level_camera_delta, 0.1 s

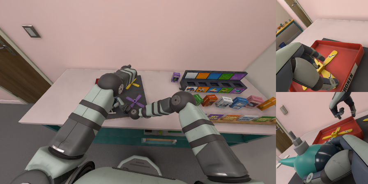R -197 517 348, -98 17 -6, -6 0 100, 66, tips 13 0 104, 17 77 106, 3 80 105, -10 76 103. L -180 510 575, -6 95 31, 96 14 -23, 30, tips 13 -10 105, 13 -68 106, 5 -36 62, -9 -34 55. Base. Head 8 49. Camera 591, 0 76 65, 100 0 0

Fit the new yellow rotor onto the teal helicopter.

R500500500500500500485t502531498i499482500m501491500r501496500 L521499504494533514500t500500500i500500500m500500500r500500499 B500500500
